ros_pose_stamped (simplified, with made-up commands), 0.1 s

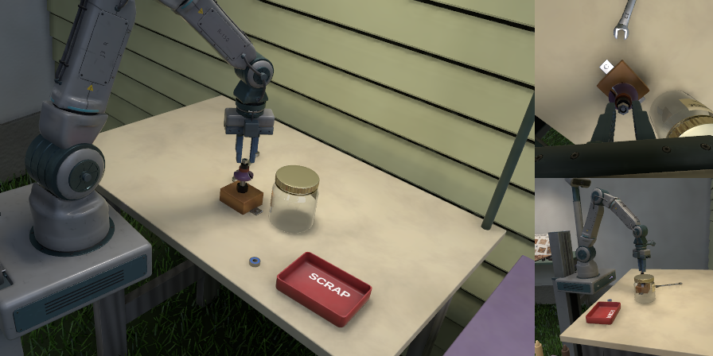R 478 -52 135, 1 0 -100, 84 -54 0, 22. Base. Camera -291 -865 763, 62 59 -52, 73 -67 11
pose: {position: {x: 0.4784, y: -0.0515, z: 0.1347}, orientation: {x: -0.878, y: -0.478, z: -0.004, w: 0.000}}
gripper: {position: 0.0217}
base: {forward: 0.0000, left: 0.0000, turn_left: 0.000}

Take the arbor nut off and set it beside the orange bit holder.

pose: {position: {x: 0.4784, y: -0.0515, z: 0.1342}, orientation: {x: -0.967, y: -0.254, z: -0.002, w: 0.001}}
base: {forward: 0.0001, left: 0.0000, turn_left: 0.000}
